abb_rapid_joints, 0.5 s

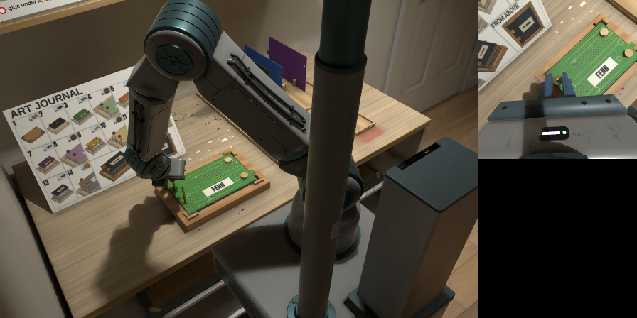R joints -60 33 -21 128 -61 29 -41, 451 173 95, 46 -38 -80, -63 -77 0, 18. Torso joints 555. Base. Camera -352 448 863, 64 -39 -66, -56 -83 -5
MoveAbsJ [-59.6,33.2,-20.5,128.3,-61.4,28.9,-41.1], vmax, fine, tool0;
g_MoveTo 17.8;
Set_torso [555.1];
Set_base [0.0,0.0,0.0];

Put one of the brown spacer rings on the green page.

MoveAbsJ [-59.7,34.0,-20.8,128.2,-62.0,28.3,-40.3], vmax, fine, tool0;
g_MoveTo 0.4;
Set_base [0.2,0.0,0.0];
